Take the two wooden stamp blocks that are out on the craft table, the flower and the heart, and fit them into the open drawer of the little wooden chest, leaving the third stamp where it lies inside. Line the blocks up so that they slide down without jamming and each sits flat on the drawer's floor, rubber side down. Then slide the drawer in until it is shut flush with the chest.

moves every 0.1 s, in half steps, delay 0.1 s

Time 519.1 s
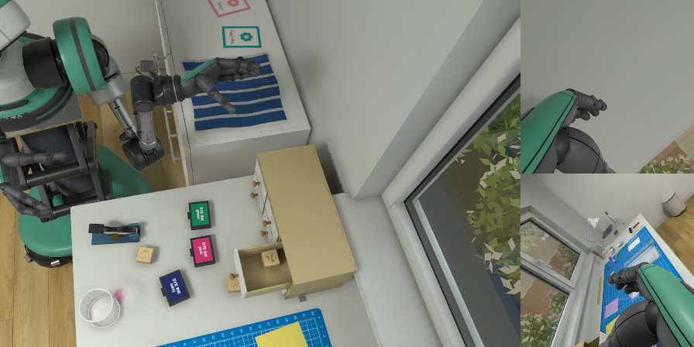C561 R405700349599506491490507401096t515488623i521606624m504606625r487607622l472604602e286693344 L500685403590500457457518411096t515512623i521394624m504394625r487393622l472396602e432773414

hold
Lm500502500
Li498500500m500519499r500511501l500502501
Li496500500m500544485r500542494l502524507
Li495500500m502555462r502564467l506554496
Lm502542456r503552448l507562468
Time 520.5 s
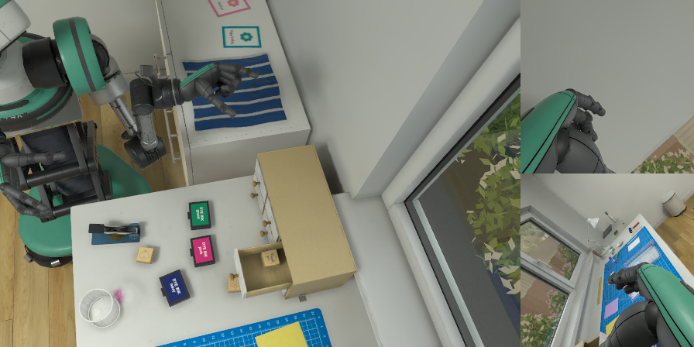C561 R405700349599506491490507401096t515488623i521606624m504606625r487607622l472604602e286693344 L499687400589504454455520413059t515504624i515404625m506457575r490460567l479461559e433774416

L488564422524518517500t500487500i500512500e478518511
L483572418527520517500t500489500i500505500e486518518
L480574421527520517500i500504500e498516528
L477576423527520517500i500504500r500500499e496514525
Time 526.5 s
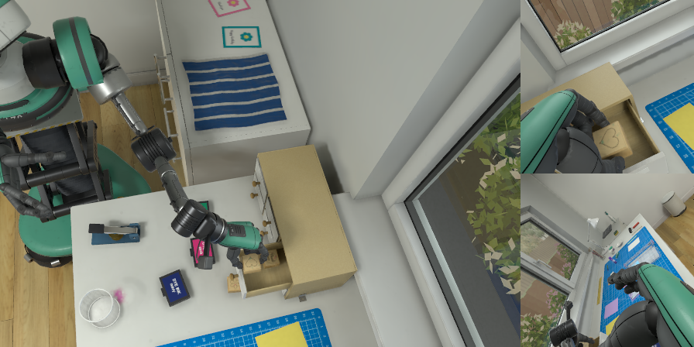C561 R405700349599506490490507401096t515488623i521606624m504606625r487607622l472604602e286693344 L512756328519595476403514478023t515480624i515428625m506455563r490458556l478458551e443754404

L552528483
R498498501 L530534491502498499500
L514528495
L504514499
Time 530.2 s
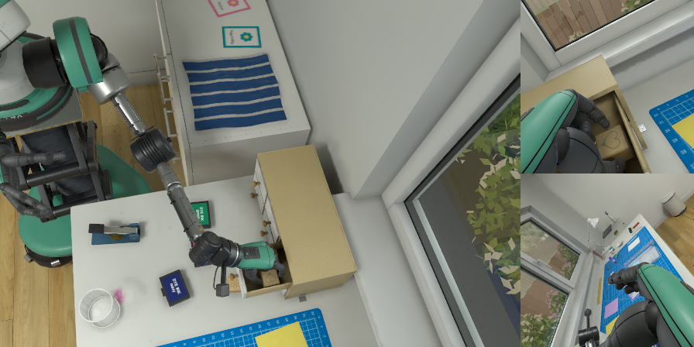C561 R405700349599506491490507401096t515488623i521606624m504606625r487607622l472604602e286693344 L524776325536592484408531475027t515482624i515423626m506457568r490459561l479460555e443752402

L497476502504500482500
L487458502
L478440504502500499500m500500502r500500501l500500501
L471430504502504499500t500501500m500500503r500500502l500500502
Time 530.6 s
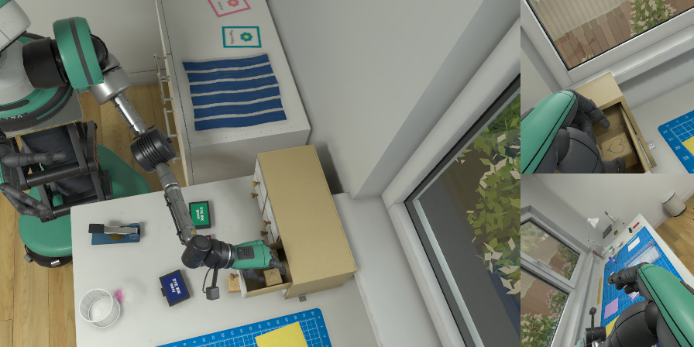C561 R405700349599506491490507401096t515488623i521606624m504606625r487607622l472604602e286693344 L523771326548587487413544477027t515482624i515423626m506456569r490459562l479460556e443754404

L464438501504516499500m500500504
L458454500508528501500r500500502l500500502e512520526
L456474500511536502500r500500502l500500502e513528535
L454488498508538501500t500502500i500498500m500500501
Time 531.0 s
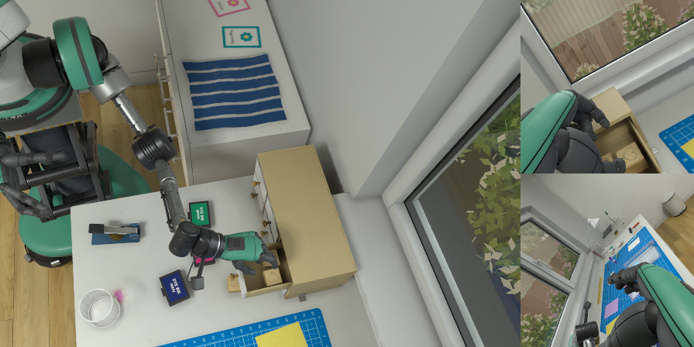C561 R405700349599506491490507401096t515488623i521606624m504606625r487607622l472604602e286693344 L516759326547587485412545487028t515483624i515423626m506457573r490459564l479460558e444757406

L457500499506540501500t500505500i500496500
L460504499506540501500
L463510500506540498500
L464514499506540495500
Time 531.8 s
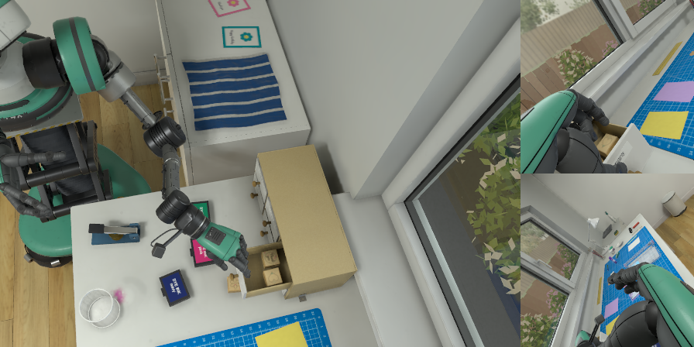C561 R405700349599506491490507401096t515488623i521606624m504606625r487607622l472604602e286693344 L500762325537588471422547541034t515487624i515419626m506457574r490459565l478460559e447768424

L468522496516534484500e519500536
L469524495520530483500e519496530
L472524495523526481500e515492521
L473524497525524480500
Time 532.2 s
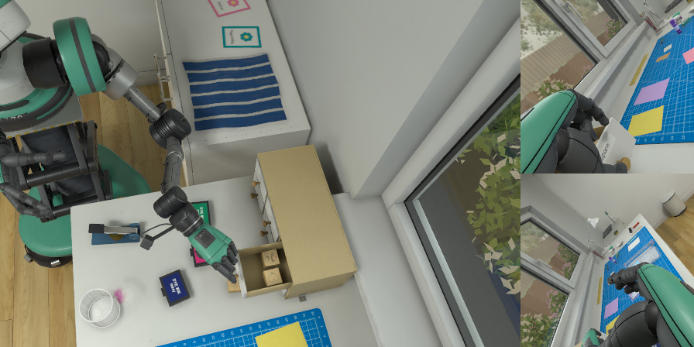C561 R405700349599506491490507401096t515488623i521606624m504606625r487607622l472604602e286693344 L493766324540587472440548563034t515487624i515419626m506457574r490459565l478460559e450768432

L473524497525522480500
L474526499528520480500
L475526496529520479500
L479528495530518481500
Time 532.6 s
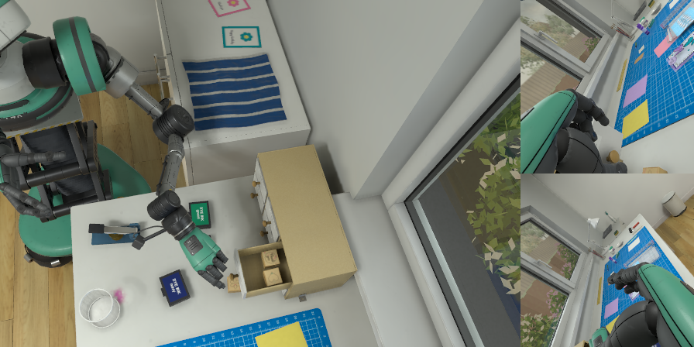C561 R405700349599506491490507401096t515488623i521606624m504606625r487607622l472604602e286693344 L488771324549585481458542580034t515487624i515419626m506457574r490459565l478460559e452767434

L480530497530516481500
L480532497532516482500
L483536497533516481500
L486542498533516484500
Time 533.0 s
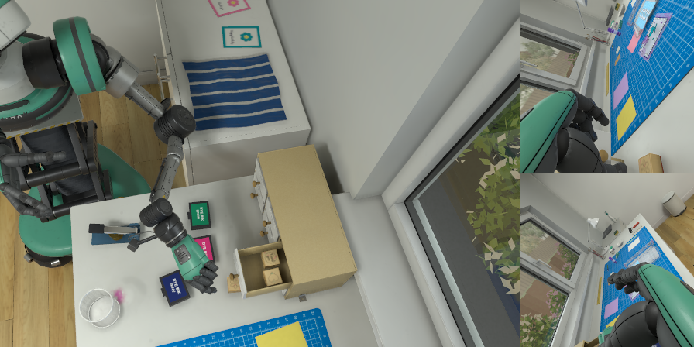C561 R405700349599506490490507401096t515488623i521606624m504606625r487607622l472604602e286693344 L484778324560580493474528592034t515487624i515419626m506457574r490459565l478460559e453765432

L493546500531516485500
L500548503529516486500
L511544505520512490500
L516536506510506497500
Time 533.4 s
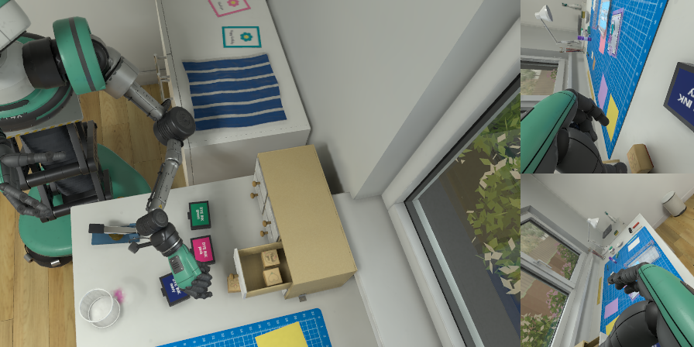C561 R405700349599506490490507401096t515488623i521606624m504606625r487607622l472604602e286693344 L483787324568573503487508599034t515487624i515419626m506457574r490459565l478460559e453764430

L514522505503502500500
hold
hold
L498498501500500500500
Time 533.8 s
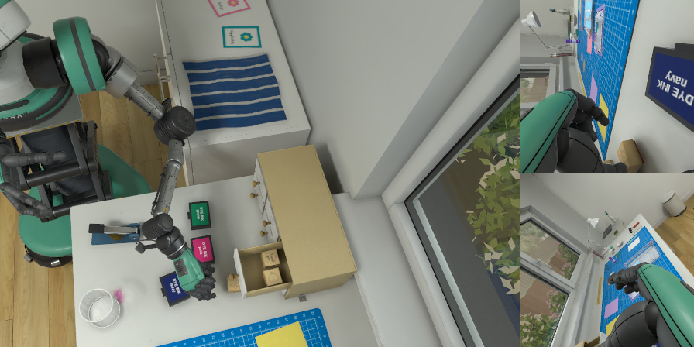C561 R405700349599506491490507401096t515488623i521606624m504606625r487607622l472604602e286693344 L486792325569572504490504599034t515487624i515419626m506457574r490459565l479460559e454764431

L500502500502500499500
L513514501503498493500
L527528503505496489500
L535538504507494485500
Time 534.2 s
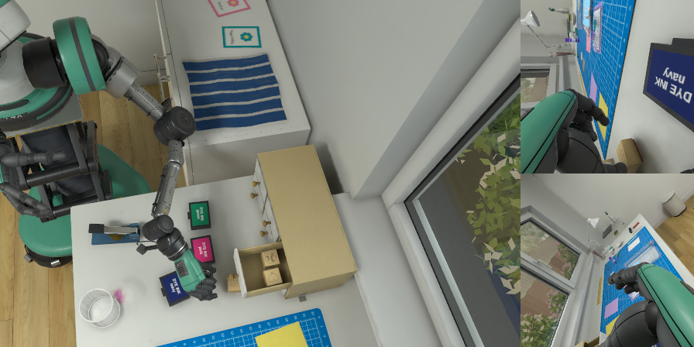C561 R405700349599506490490507401096t515488623i521606624m504606625r487607622l472604602e286693344 L487794325571570506489503599034t515487624i515419626m506457574r490459565l479460559e453764431

L540538504508496484500
L537530503505498489500
L532522504501498494500t500496500i500503500
L525516504t500494500i500508500
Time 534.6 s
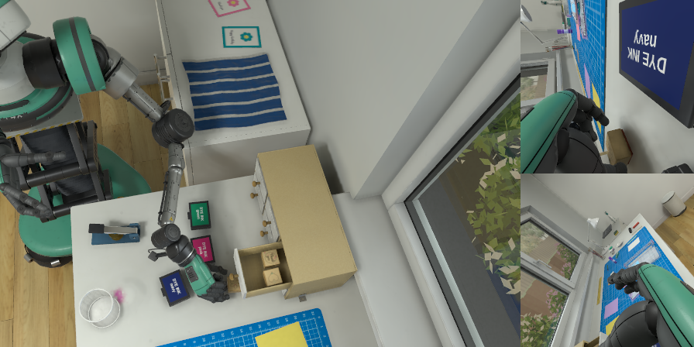C561 R405700349599506490490507401096t515488623i521606624m504606625r487607622l472604602e286693344 L495800326577563510487500599034t515487624i515419626m506457574r490459565l479460559e452765429

L520510503i500505500
L511504502t500495500i500506500
L504500502t500496500i500505500
Lt500496500
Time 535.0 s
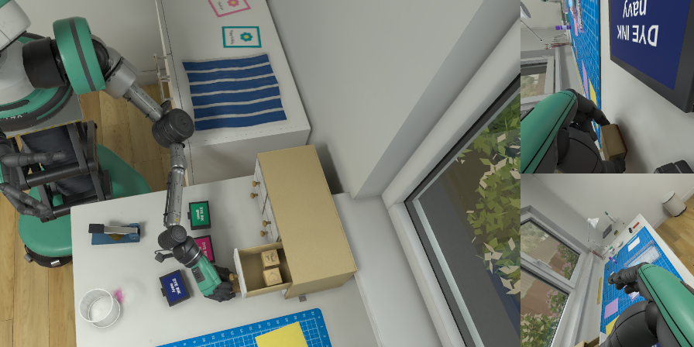C561 R405700349599506491490507401096t515488623i521606624m504606625r487607622l472604602e286693344 L499803327577563511486500599025t515481624i515426626m506457574r490459565l479460559e452765429

Lt500498500
Lt501492499i501509498m500500498r500500499l500500499
Lt501487497i502514496m500500497r500500497l501500497
Li502513497m500500497
L490496497m500500497r500500497
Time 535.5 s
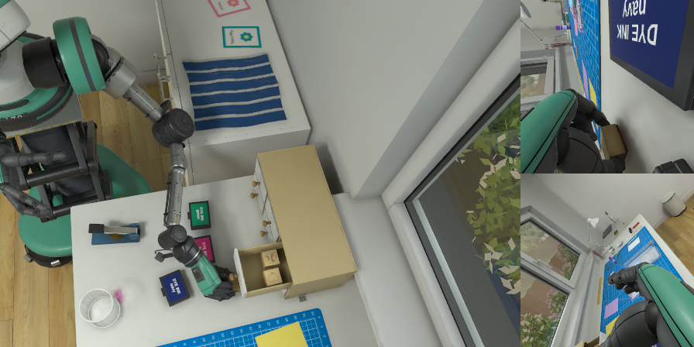C561 R405700349599506491490507401096t515488623i521606624m504606625r487607622l472604602e286693344 L499802327577563511486500599023t515481625i515428625m506457572r490459564l479460558e452765429

L478494494t501486497i501513497m500500497r500500497l500500498
L462494488m500500497l500500498
L451496483m500500497r499500497l500500498
L444500481m500500497r499500497l500499498
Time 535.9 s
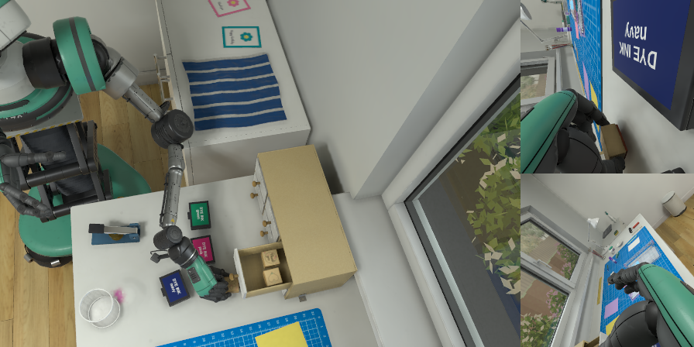C561 R405700349599506490490507401096t515488623i521606624m504606625r487607622l472604602e286693344 L495802326577563511486500599023t515480624i515428625m506457569r491459561l479460555e451766428

L447500484e486506483
L456504487m500500497r500499498l500499498
L471504491t501490498i502510498
L485504496t500497500i500503500m500500501r500500501l501500500
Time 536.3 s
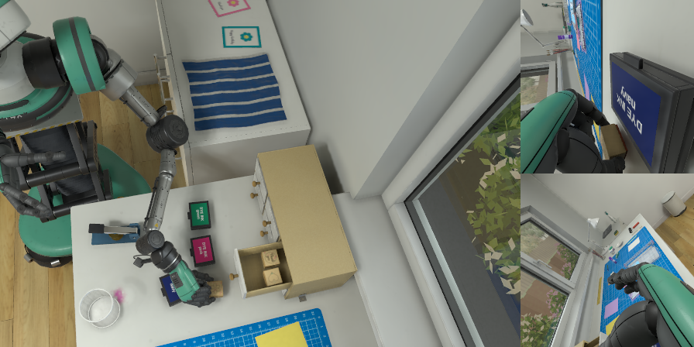C561 R405700349599506490490507401096t515488623i521606624m504606625r487607622l472604602e286692344 L484802322577563511486500599023t515480624i515428625m506457565r490459558l478459553e448767425

Lt500501500i500499500l500501501
L500500500t500501500i500499500
Lt500502500i500498500l500500501
Lt500502500i500498500
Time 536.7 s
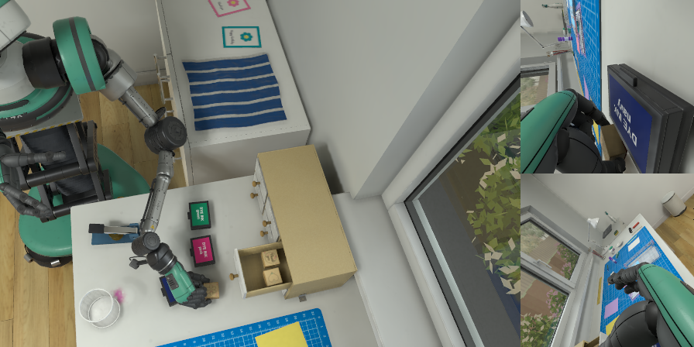C561 R405700349599506491490507401096t515488623i521606624m504606625r487607622l472604602e286693344 L482803321577563511486500599025t515482624i515427625m506457566r490459559l478460553e447768424

Lt500503500i500497500
Lt500502500i500496500m500500502r500500502l500500501
Lm500500505l500500502
Lm500500506
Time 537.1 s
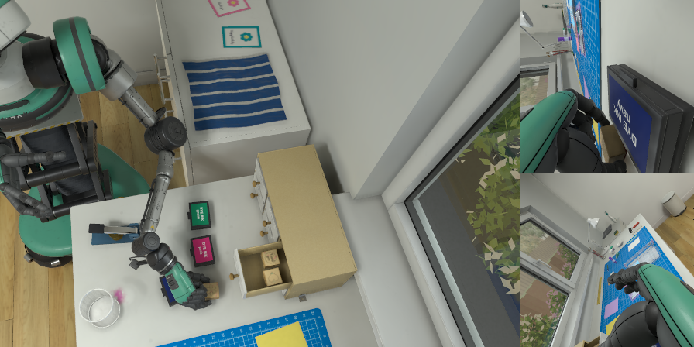C561 R405700349599506491490507401096t515488623i521606624m504606625r487607622l472604602e286693344 L482803321577563511486500599030t515485624i515423625m506457567r490459560l478460554e447768424

Lm500500505r500500502l500500502
Lm500500503r500500502
Lr500500502l500500502
L501498502497502510500m500500501r500500502
L504496502494502516500r500500502l501500502
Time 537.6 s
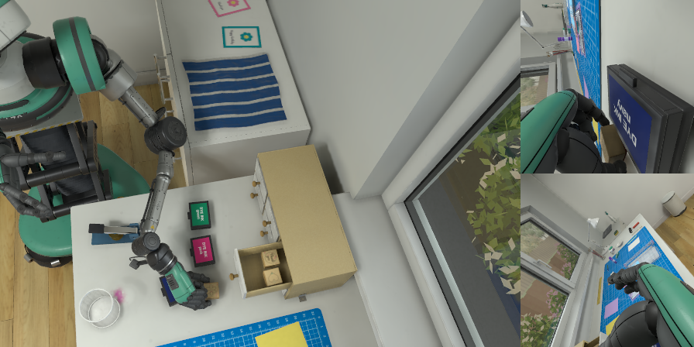C561 R405700349599506490490507401096t515488623i521606624m504606625r487607622l472604602e286693344 L482803321577563511486500599031t515485624i515422625m506457573r490459563l478460557e447768424

L507494503492502526500r500500502
L507494503491502531500r500500502
L508494504490502534500l500501501
L510494503487502534500
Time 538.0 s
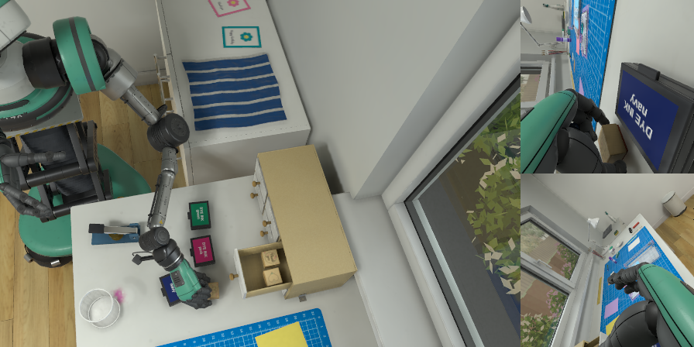C561 R405700349599506491490507401096t515488623i521606624m504606625r487607622l472604602e286693344 L483802322566575506487503599031t515485624i515422625m506457574r490459565l479460558e449767427

L508494501489504535500
L510496503489504535500
L510496503489502535500l501500500
L508496504489502533500t500497500i500503500
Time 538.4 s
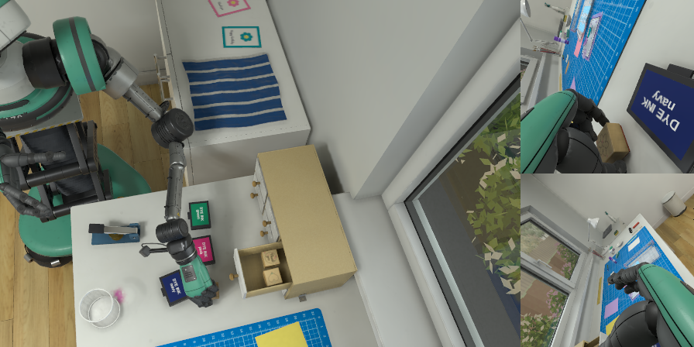C561 R405700349599506491490507401096t515488623i521606624m504606625r487607622l472604602e286693344 L484802322545589498488508599031t515485624i515422625m506457574r490460566l478461559e452766430

L507496503492502526500t500495500i500505500
L505498504494502519500i500505500
L503498500t500496500i500505500
L501498502498500504500t500500501i500501500
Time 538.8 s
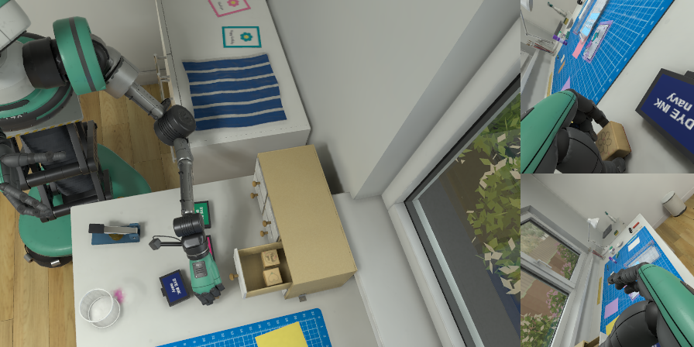C561 R405700349599506491490507401096t515488623i521606624m504606625r487607622l472604602e286693344 L484802322527596492488512599025t515481624i515425625m506457574r490459566l479461559e454765432

Lt500496499i501505499
Lt500490498i501510498m500500497r500500497l500500498
L500500500t501485497i502514497
Lm500500497r500500497l501500497
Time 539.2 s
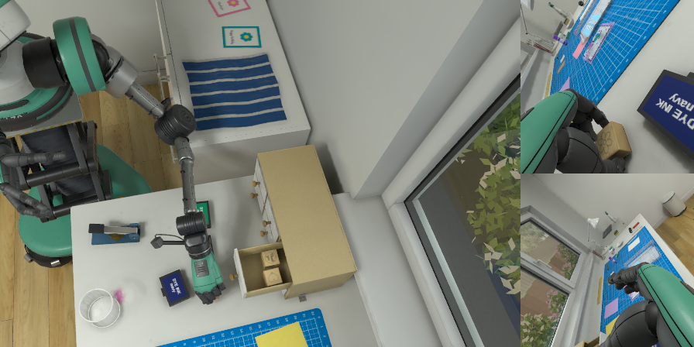C561 R405700349599506491490507401096t515488623i521606624m504606625r487607622l472604602e286693344 L485802322526596491487512598024t515481624i515427625m506457573r490459565l479461559e454765432

L499496498i501514497m500500497r500500497
L496480501i501514497m500500497l501499498
L492458503t501486497m500500497r500500497l500500498
L493428507492502499500m500500497r500500497l500500498
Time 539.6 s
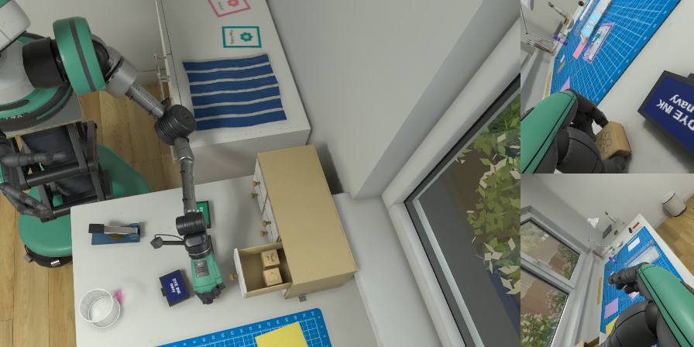C561 R405700349599506491490507401096t515488623i521606624m504606625r487607622l472604602e286693344 L484800322526596491487512598023t515480624i515428625m506457569r490460561l479460556e454764432

L495406511480502497500
L501402514470504497500m500500497r500499497l500499498
L509408516465504496500e520488552
L521408515465504496500
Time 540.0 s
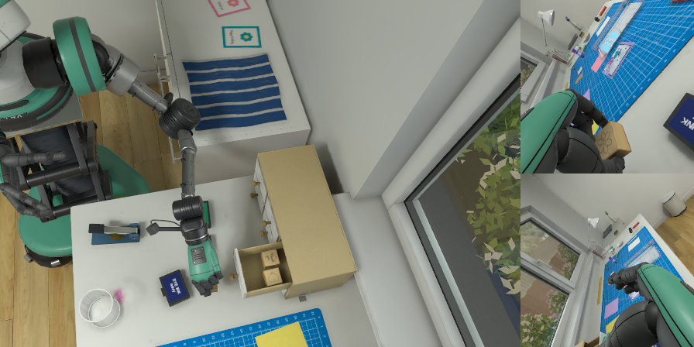C561 R405700349599506491490507401096t515488623i521606624m504606625r487607622l472604602e286693344 L483783323527594479489524596022t515480624i515428625m506457566r490460559l479460553e457763438

L534404513470502497500m500499498r500499499l500499498
L548406512488496501500
L560410508507492503500
L568424505524488505500m500499499r499499499
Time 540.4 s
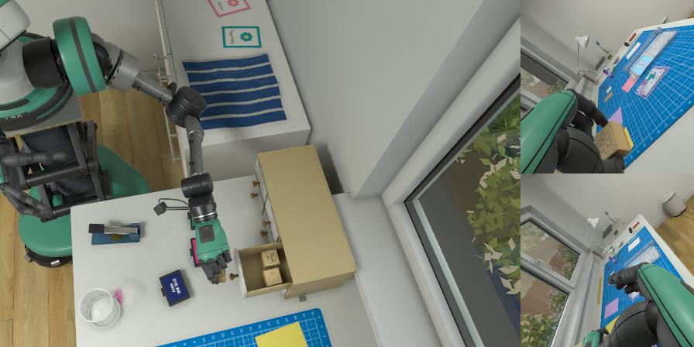C561 R405700349599506491490507401096t515488623i521606624m504606625r487607622l472604602e286693344 L490764325529588462490542590023t515480624i515428625m506456563r490458557l478459551e461758444

L570444501532486507500
L566468502532488507500
L561488503528490505500
L551512503521492502500
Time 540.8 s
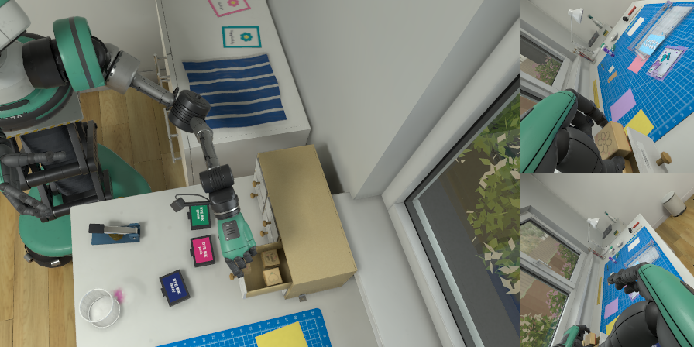C561 R405700349599506490490507401096t515488623i521606624m504606625r487607622l472604602e286692344 L504753327527594482481524595023t515480624i515428625m506455562r490458556l478458551e465747432

L541528502513494501500
L526540501507496500500
L513538501
L503526500
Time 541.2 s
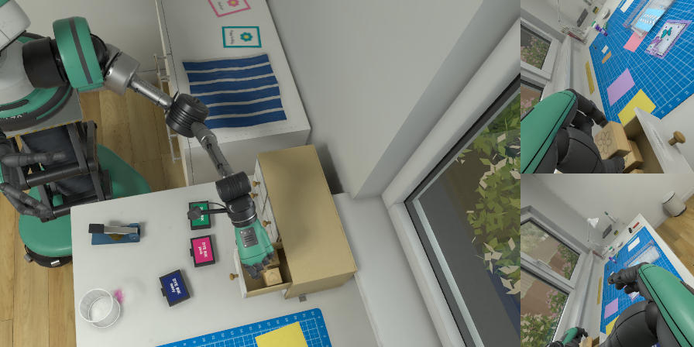C561 R405700349599506490490507401096t515488623i521606624m504606625r487607622l472604602e286692344 L513757328526596494477513596023t515480624i515428625m506455562r490458556l478458551e464743426

hold
hold
hold
L494514499500498500500
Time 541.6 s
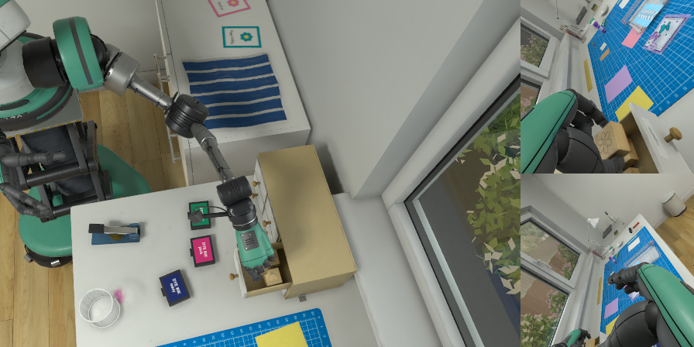C561 R405700349599506491490507401096t515488623i521606624m504606625r487607622l472604602e286692344 L513761328527596494476513596023t515480624i515428625m506455562r490458556l478458551e464744426

L490530497500496500500
L490542497500496500500
L494544499500496500500
L496544501
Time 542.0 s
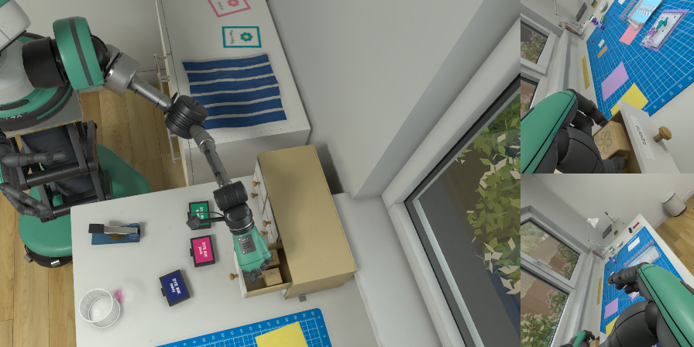C561 R405700349599506491490507401096t515488623i521606624m504606625r487607622l472604602e286692344 L512767327527596495474513596023t515480624i515428625m506455562r490458556l478458551e463747427

L498542501
L500534500
L500528500
L500520500
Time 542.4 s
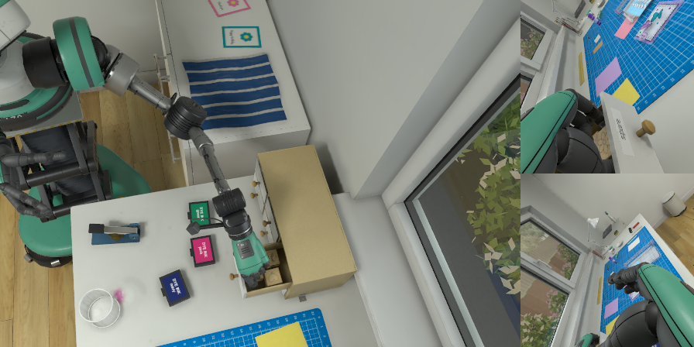C561 R405700349599506491490507401096t515488623i521606624m504606625r487607622l472604602e286692344 L512775327527596495473512596023t515480624i515428625m506455562r490458556l478458551e462750428

L500516500
hold
hold
hold
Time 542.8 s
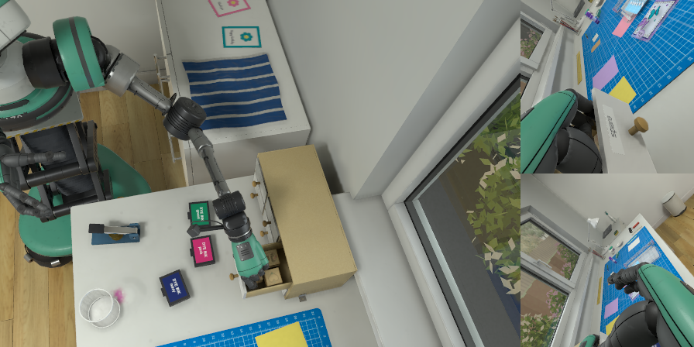C561 R405700349599506491490507401096t515488623i521606624m504606625r487607622l472604602e286692344 L512778327527596495473512596023t515480624i515428625m506455562r490458556l478458551e462751429

L497500502t501493499i501507499
L497502502t499500500i500501500
L497502502t500501500i500499500
Lt500501500i500498500
Lt501501500
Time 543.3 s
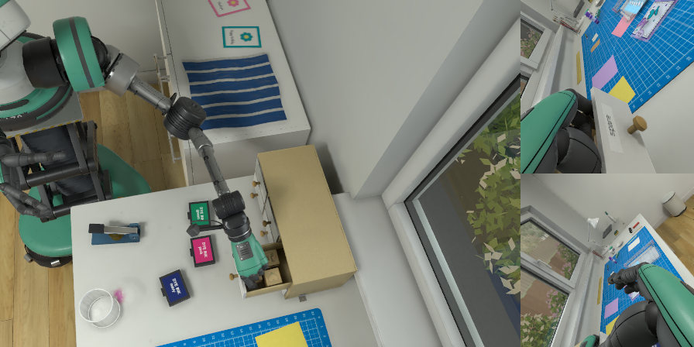C561 R405700349599506491490507401096t515488623i521606624m504606625r487607622l472604602e286692344 L511778328526596495473512596026t514481624i515426625m506455562r490458556l478458551e462751429

L500496500
L498480501t501501500
L497458502t501501500
L497430502500500493500
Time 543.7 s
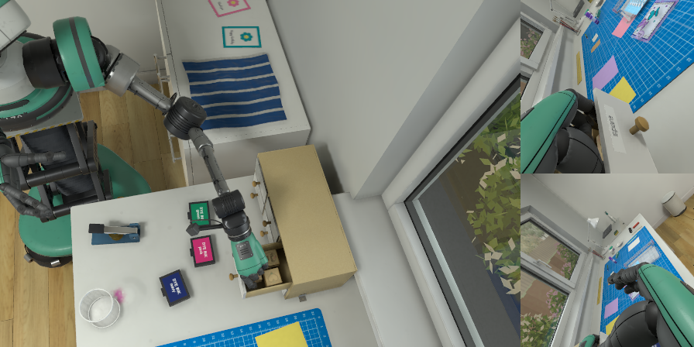C561 R405700349599506491490507401096t515488623i521606624m504606625r487607622l472604602e286693344 L511776328526596495473512596027t515482624i515425625m506455562r490458556l478458551e462751429

L492418503499498488500i500499500m500501504r500502502l500501501
L483426500499498486500m500501506r500502506l501502506
L470446497501498484500r500500505l500501504
L453468490500498480500m500500506r500500503l500501503
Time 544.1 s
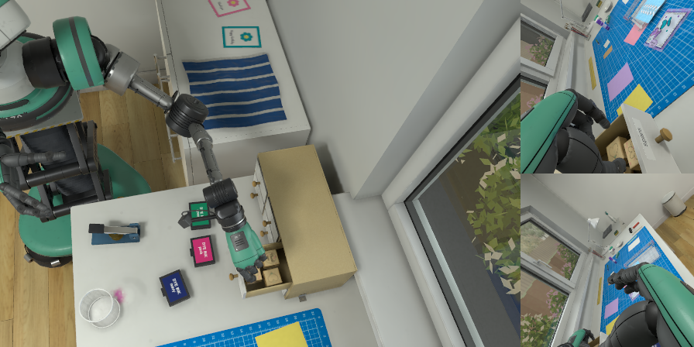C561 R405700349599506491490507401096t515488623i521606624m504606625r487607622l472604602e286692344 L509761328534594495474515595027t515482624i515424625m506456567r490460560l478460554e464748429

L437484484501498477500m500500506r500500502l500500502
L428502483501498477500r500500502
L434514484500498480500m500500503r500500502
L450530489500498483500r500500502l501500502
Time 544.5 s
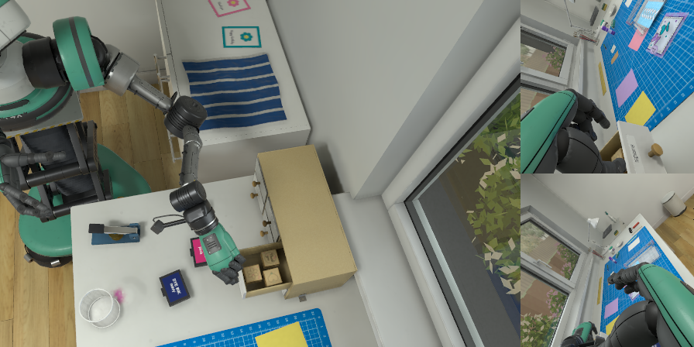C561 R405700349599506491490507401096t515488623i521606624m504606625r487607622l472604602e286692344 L497759325548587496475518595027t515482624i515424625m506456573r490459563l478460557e462750429

L471544494501500484500r500500502
L497550500502500489500r500500502
L515546504501500494500l500500501e503508518
L533530508r500501501
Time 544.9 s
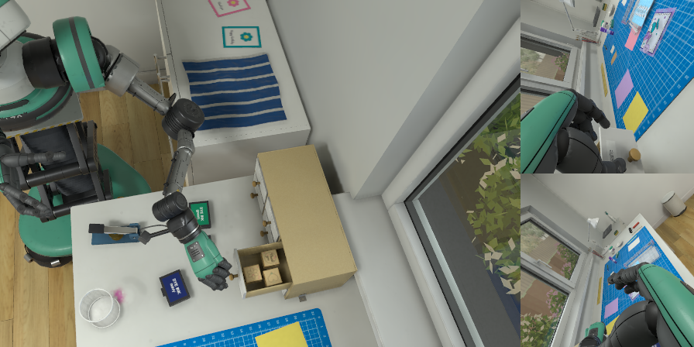C561 R405700349599506491490507401096t515488623i521606624m504606625r487607622l472604602e286692344 L493767324557582497476520595027t515483624i515424625m506456574r490459565l479460558e460754430

L541518512
L541506512
L537500510
L543498511
